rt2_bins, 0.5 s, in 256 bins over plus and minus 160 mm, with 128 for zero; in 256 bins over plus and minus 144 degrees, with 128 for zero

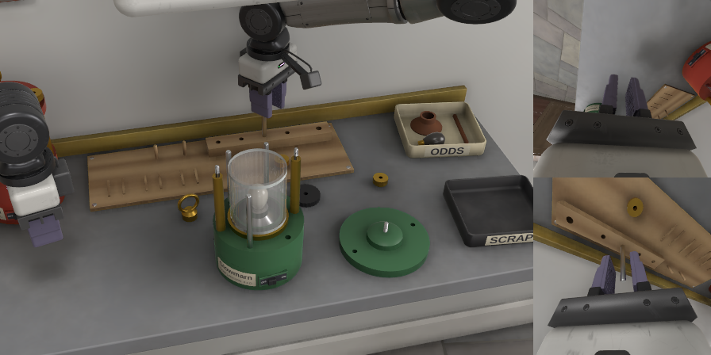R 424 -70 92, 0 0 -100, -65 76 0, 26. L 151 290 131, 1 0 -100, 98 21 1, 16. Base. Camera -558 140 786, 74 -16 -65, -21 -98 0

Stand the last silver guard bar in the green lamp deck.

0 128 128 128 128 128 128 245 128 128 128 128 128 128 210 128 128 128
